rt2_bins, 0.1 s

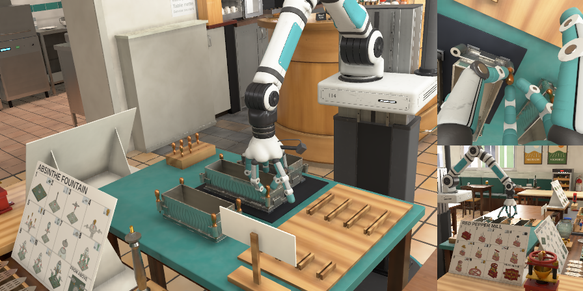R 610 -29 933, 0 0 -100, 79 -61 0, 19, tips 0 -17 146, 96 -31 142, 10 14 146, -11 15 146, -96 -31 142. Base. Camera 1520 599 1497, -70 -61 -37, -62 78 -9

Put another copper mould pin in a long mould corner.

0 128 128 134 128 128 128 217 128 128 128 132 127 125 128 128 128 128 128 128 125 126 125 128 128 128
